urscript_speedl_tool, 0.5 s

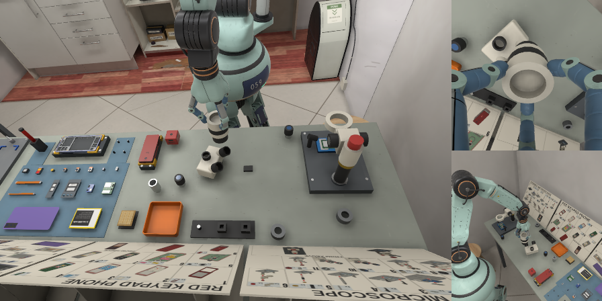R -91 499 503, -1 100 0, 100 1 -1, 49, tips 0 -31 145, 29 17 146, -28 17 146. Base. Camera 1514, -10 79 61, 99 13 0

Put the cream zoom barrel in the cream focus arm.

speedl(in_tool([-0.002, 0.240, -0.044, 0.00, 0.00, -0.60]), a=5)
rq_move(193)
set_thumb([0.000, 0.000, 0.000])
set_index([0.000, 0.000, 0.000])
set_middle([0.000, 0.000, 0.000])
set_base([0.000, 0.000, 0.000])
